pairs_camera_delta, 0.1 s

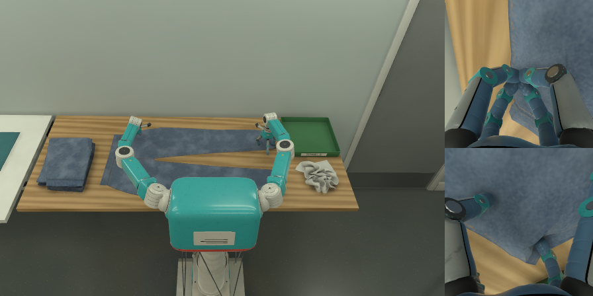R 276 -25 2334, -4 70 71, 100 1 5, 67, tips 0 -42 123, 92 0 112, 0 39 122, -94 0 110. L -557 -104 2330, -23 19 95, 84 53 10, 0, tips 0 7 119, 5 0 120, 0 -6 120, -5 0 119. Base. Camera 1643, 4 -70 -71

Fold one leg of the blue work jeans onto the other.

R: position x=+0 y=+3 z=+3 rotation rx=-0.3 ry=+0.2 rz=-0.2 grip=+19 thumb thumb_x=+0 thumb_y=-7 thumb_z=+0 index index_x=+3 index_y=+0 index_z=-3 middle middle_x=+0 middle_y=+13 middle_z=+0 ring ring_x=-2 ring_y=+0 ring_z=-2 | L: position x=+0 y=+0 z=+1 rotation rx=-0.1 ry=+0.0 rz=+0.0 grip=-1 thumb thumb_x=+0 thumb_y=-18 thumb_z=-14 index index_x=-27 index_y=+0 index_z=-26 middle middle_x=+0 middle_y=+28 middle_z=-26 ring ring_x=+26 ring_y=+0 ring_z=-25 | base forward=+0 left=+0 turn_left=+0.0
